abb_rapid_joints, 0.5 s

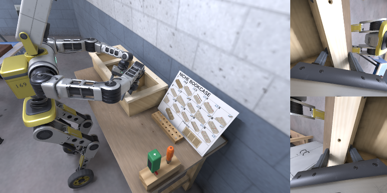R joints 88 37 -96 81 108 -104 -71, 417 -204 137, -48 -4 -88, 78 45 -44, 58. L joints 82 -2 -89 57 111 -100 -48, 405 -53 138, -51 -6 -86, -82 32 47, 60. Torso joints 358. Base. Camera 184 -928 810, 34 66 -66, 89 -45 1
T_ROB_R: MoveAbsJ [87.6,36.6,-96.2,81.4,107.9,-103.8,-71.0], vmax, fine, tool0;
T_ROB_R: g_MoveTo 58.2;
T_ROB_L: MoveAbsJ [82.4,-1.5,-88.6,56.6,111.4,-100.1,-47.8], vmax, fine, tool0;
T_ROB_L: g_MoveTo 59.7;
Set_torso [358.5];
Set_base [0.0,0.0,0.0];

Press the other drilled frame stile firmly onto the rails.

T_ROB_R: MoveAbsJ [87.1,35.8,-96.0,80.1,108.8,-105.3,-74.7], vmax, fine, tool0;
T_ROB_R: g_MoveTo 81.2;
T_ROB_L: MoveAbsJ [81.7,-2.5,-88.5,54.6,111.8,-102.0,-52.0], vmax, fine, tool0;
T_ROB_L: g_MoveTo 83.9;
Set_base [0.0,0.1,0.0];
